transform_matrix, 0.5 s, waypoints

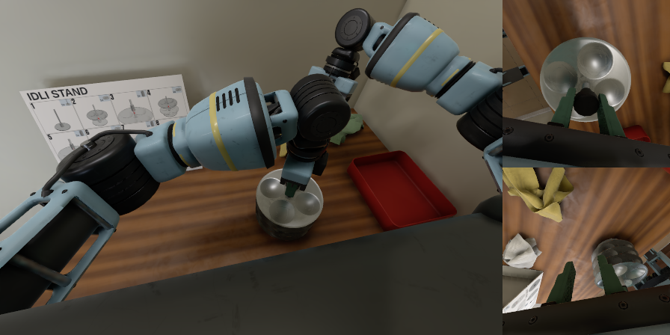R 544 -265 205, -23 33 -92, -81 -59 -1, 35. L 369 -153 180, 1 0 -100, 84 -54 1, 32. Base. Camera 155 -14 563, 58 -12 -80, -20 -98 0
right matrix: 0.546 -0.805 -0.231 0.544 -0.735 -0.593 0.329 -0.265 -0.401 -0.010 -0.916 0.205; gripper: 0.035
left matrix: 0.538 0.843 0.008 0.369 0.843 -0.538 -0.003 -0.153 0.002 0.008 -1.000 0.180; gripper: 0.032
base: 0.000 0.000 0.000

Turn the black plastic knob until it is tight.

right matrix: 0.546 -0.805 -0.231 0.545 -0.735 -0.593 0.329 -0.265 -0.402 -0.010 -0.916 0.204
left matrix: 0.624 0.781 0.006 0.369 0.781 -0.624 0.001 -0.152 0.004 0.004 -1.000 0.177; gripper: 0.000
base: -0.001 0.000 0.000
